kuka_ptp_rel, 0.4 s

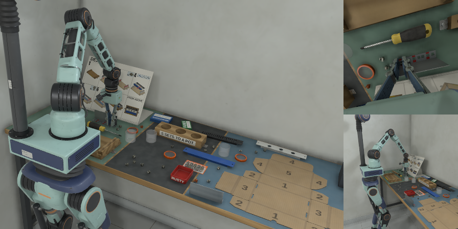R joints -30 46 -24 110 34 31 -17, 480 87 24, 0 0 -100, -1 100 0, 11. Torso joints 425. Base. Camera -980 -825 962, 83 32 -45, 40 -91 9

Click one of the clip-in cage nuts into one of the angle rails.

PTP_REL {A1 0.17, A2 0.29, A3 0.20, A4 -0.37, A5 -0.17, A6 0.04, A7 0.22}
GRIP(0.4)
SET_torso({t1 -1.4})
